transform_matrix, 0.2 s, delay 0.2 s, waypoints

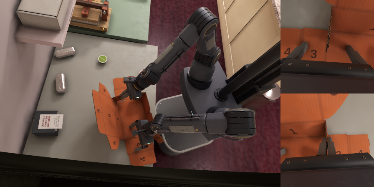R 565 -115 58, 56 -2 -83, -4 -100 -1, 3. L 556 107 17, 39 -2 -92, -5 -100 0, 109. Base. Camera 739 267 1027, -26 -35 -90, -94 29 15
right matrix: 0.829 -0.039 0.558 0.565 -0.037 -0.999 -0.015 -0.115 0.558 -0.008 -0.830 0.058; gripper: 0.003
left matrix: 0.919 -0.051 0.390 0.556 -0.047 -0.999 -0.021 0.107 0.391 0.001 -0.921 0.017; gripper: 0.109
base: 0.000 0.000 0.000

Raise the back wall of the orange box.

right matrix: 0.838 -0.022 0.546 0.549 -0.016 -1.000 -0.016 -0.112 0.546 0.004 -0.838 0.035
left matrix: 0.927 -0.013 0.375 0.556 -0.011 -1.000 -0.006 0.109 0.375 0.001 -0.927 -0.002; gripper: 0.110
